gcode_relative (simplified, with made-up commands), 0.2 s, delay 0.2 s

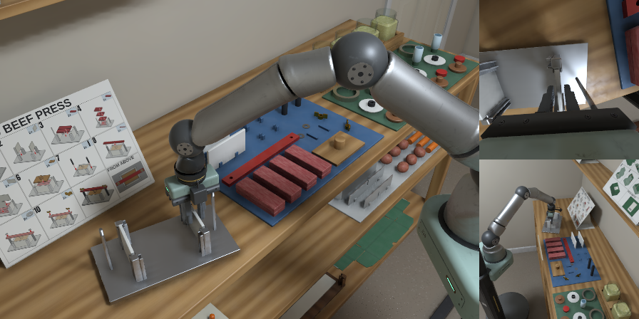R 654 -119 84, 0 -1 -100, -93 -37 0, 20. Base. Camera 624 676 892, -7 -77 -63, -99 10 -1

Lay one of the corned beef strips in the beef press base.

G91 G1 X-1.2 Y0.1 Z35.1 A0.0 B0.0 C0.0 S54.8
